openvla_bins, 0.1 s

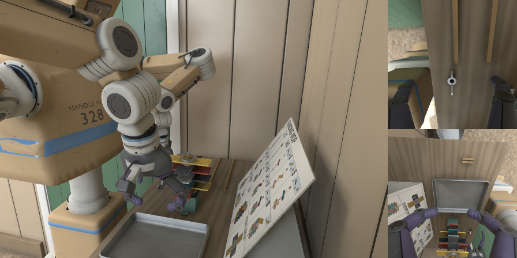R -75 152 504, 7 85 52, -96 -8 25, 52, tips 0 -34 133, 0 34 133. L -114 192 900, 0 96 30, 97 8 -25, 126, tips 0 83 141, 0 -82 142. Base. Camera 465, 0 -96 -29

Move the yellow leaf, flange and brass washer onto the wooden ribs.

128 128 128 128 128 128 105 128 128 128 128 128 128 128 117 124 128 128 128 255 128 128 128 128 128 128 128 128 128
